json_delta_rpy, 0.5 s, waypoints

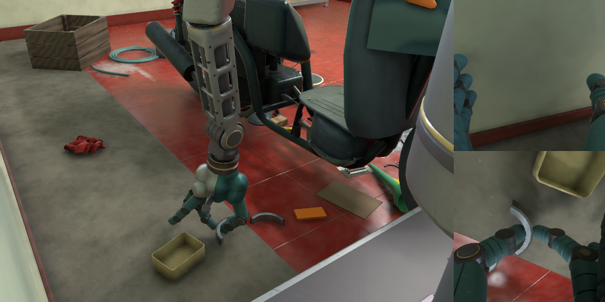R 57 -682 55, -3 -14 -99, 60 -80 9, 8, tips 0 -20 231, 37 136 228, 0 16 234, -37 127 231. L 459 182 384, 95 -26 -19, -26 -97 3, 202, tips 0 120 232, 37 -117 234, 0 -117 234, -37 -117 234. Camera 540 91 853, -47 -72 -51, -84 55 0

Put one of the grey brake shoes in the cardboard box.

{"right": {"position": {"x": 45.7, "y": 2.6, "z": 55.9}, "rotation": {"roll": -3.7, "pitch": -7.7, "yaw": -6.5}, "grip": 0.00, "thumb": {"thumb_x": 0.0, "thumb_y": 11.1, "thumb_z": -4.7}, "index": {"index_x": 0.0, "index_y": 5.6, "index_z": -3.9}, "middle": {"middle_x": 0.0, "middle_y": -17.7, "middle_z": -7.3}, "ring": {"ring_x": 0.0, "ring_y": -2.0, "ring_z": 1.1}}, "left": {"position": {"x": -0.2, "y": 0.0, "z": 0.0}}}
